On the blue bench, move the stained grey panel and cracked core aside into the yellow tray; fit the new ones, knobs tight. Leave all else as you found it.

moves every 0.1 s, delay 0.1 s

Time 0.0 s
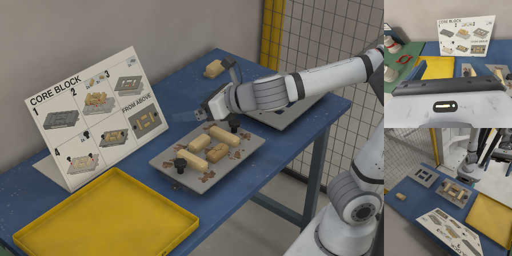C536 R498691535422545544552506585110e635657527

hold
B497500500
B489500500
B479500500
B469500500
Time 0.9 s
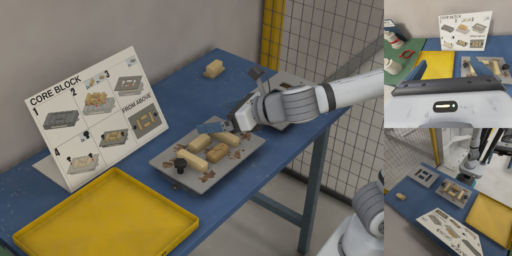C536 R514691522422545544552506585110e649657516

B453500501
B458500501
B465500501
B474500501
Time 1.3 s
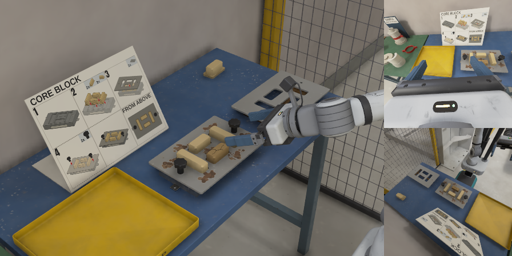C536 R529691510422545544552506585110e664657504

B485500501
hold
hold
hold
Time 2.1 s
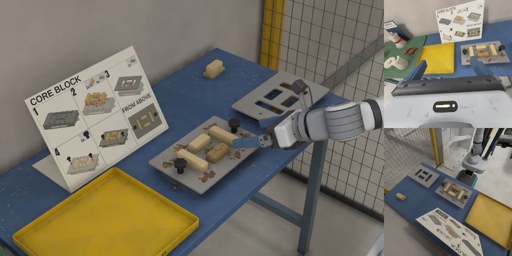C536 R532693509426549547562521576107e668657499

R487519523462538516460
R487518523463541517460
R487518522465542518468
R487518522467543518500
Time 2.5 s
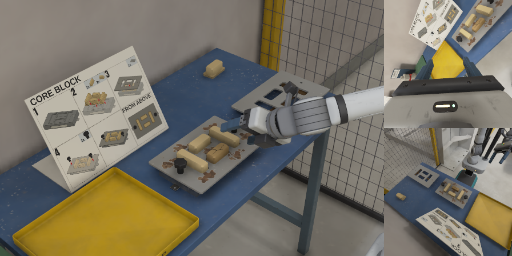C536 R526701519443562554577563509071e654654495

R488518522469545519500
R487518521471546520500
R487518521473547520500
R487518521475547520500
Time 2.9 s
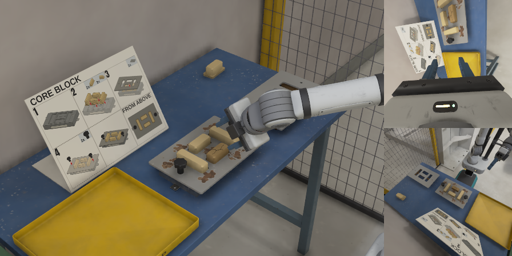C536 R520709528461574555538567437052e638653494

R487518520476548519500
R487518520478549519500
R487518520479550519500
R487518520481551519500
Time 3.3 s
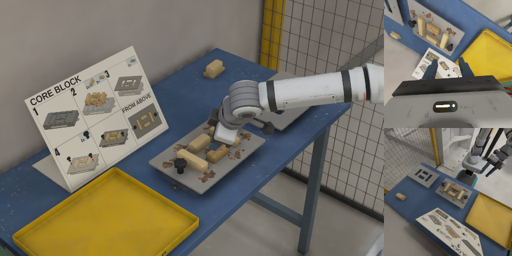C536 R515716536477584550466541415052e622655496

R487517520482552518500
R486517519484553517500
R485517520485553516500
R485517520486553515500
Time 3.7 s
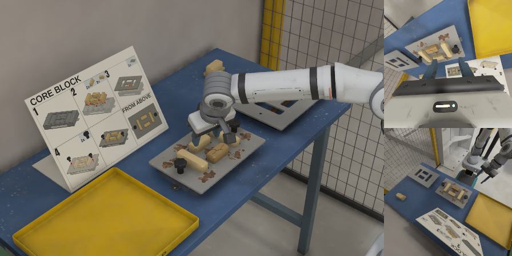C536 R509724545490591539408507461052e607659501

R486517519486554514500
R486518519487555513500
R485518519488555511500
R484518520488555510500
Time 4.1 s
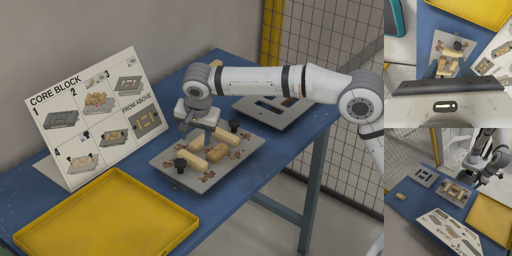C536 R503730552498596526405489530052e594667509

R484518519488556509500
R484520520489556507500
R484523519489553505500
R487528515491542504500
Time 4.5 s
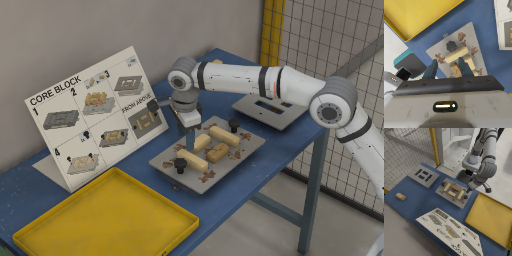C536 R496738560501600509459492591052e582677519

R492529510495528502500
R496518504498514501500
R498507501
hold
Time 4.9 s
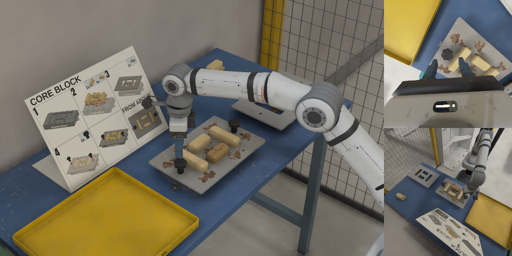C536 R492749564500600500504500600052e576684525

R501499499
R500501499
R501510499
R501520498
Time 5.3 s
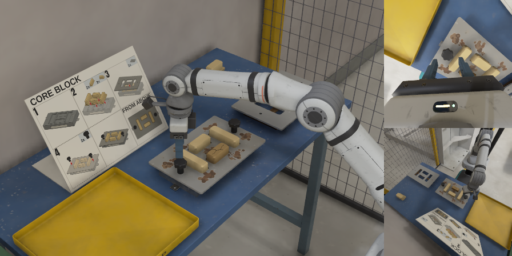C536 R492750564500600500504500600052e576684525

R501524498
R501523499
R501520500
R501516500
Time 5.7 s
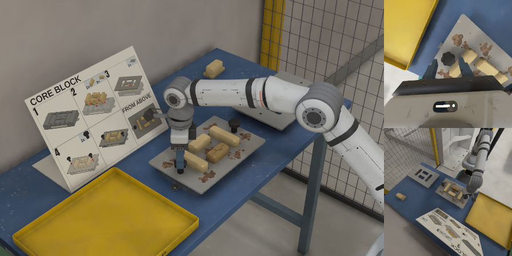C536 R492760564500600500504500600052e576684525

R500509499
hold
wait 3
R500499500500500500460
R500499500500500500460
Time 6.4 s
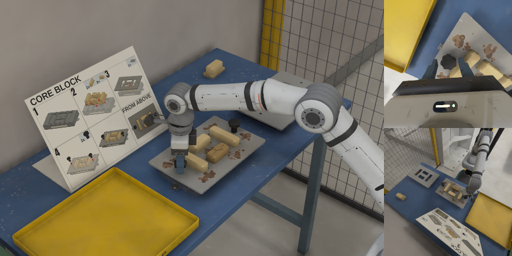C536 R492763563500600500504500600052e575685526

R500500500500500500460
R500500500500500500460
R500500499499500500490
R500500499499500500490
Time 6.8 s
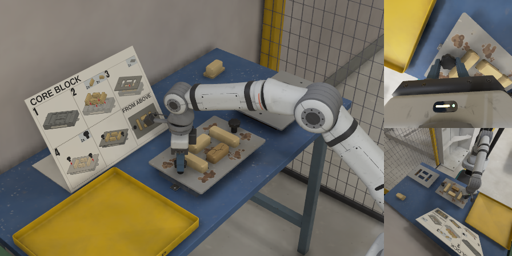C536 R492763564500600500504500600037e575685526

R500500499499496500490
R500500499499475500500
R500500499500453499500
R500500499500441499500
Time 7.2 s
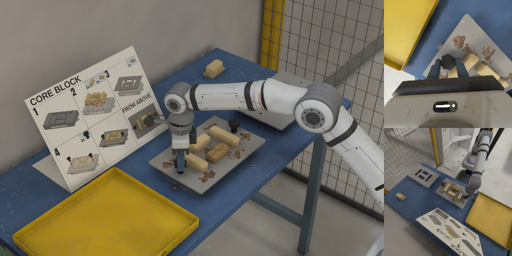C536 R492763564500600500498500600037e575685526

R500500498500439499500
R500500498500439499500
R501500498501438499500
R501500498501438499500
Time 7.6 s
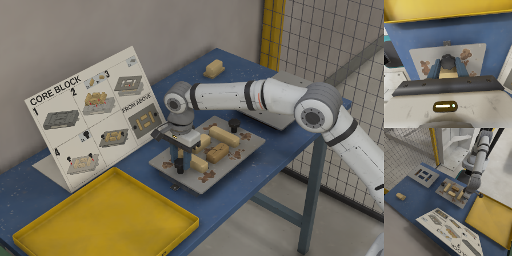C536 R492763564500600499417500556037e575685526

R501500498501438499500
R501500498501438499500
R502500498501438499500
R502500498501438499500
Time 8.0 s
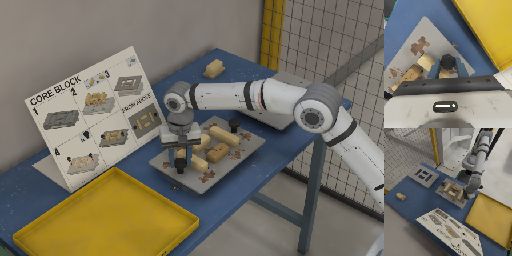C536 R492763564500600499402500481037e575685526

R502500498501439499500
R502500498501439499500
R502500498501438499500
R503500498501438499500
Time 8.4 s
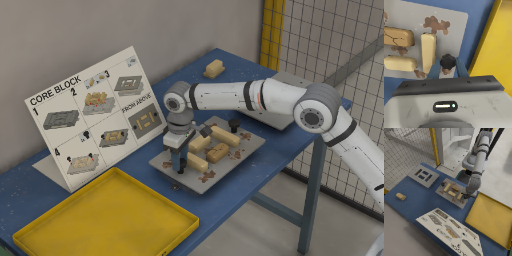C536 R492763564500600499464499407037e575685526

R503500499502438500500
R503500499502438500500
R503500499502439500500
R502500500502439500500
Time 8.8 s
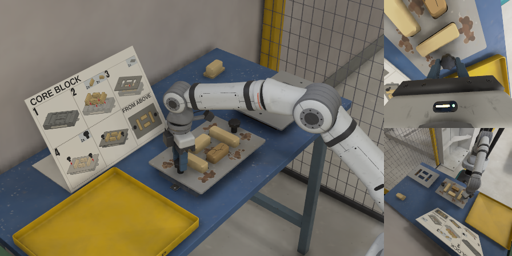C536 R492763564500600499551499414037e575685526

R502500500502438500500
R502500500502438500500
R502500500502438501500
R502500500501439501500
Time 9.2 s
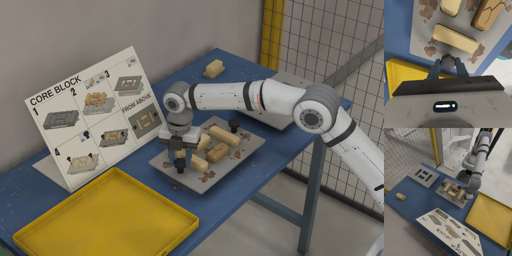C536 R492763563501600499599499486037e575686526

R501500500501443501500
R501500500501463501500
hold
hold
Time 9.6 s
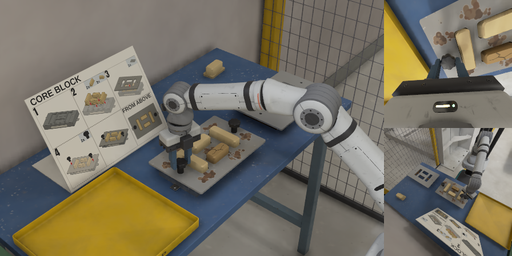C536 R492763564501600500582500557037e575685526

hold
R501500500500500500510
R501500500500500500509
hold
hold
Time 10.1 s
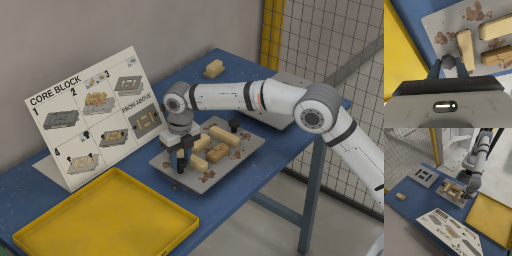C536 R492763563501600500581500559042e575685526

hold
hold
R500500500500513501500
R500500500500537501500
R500499500500554500500
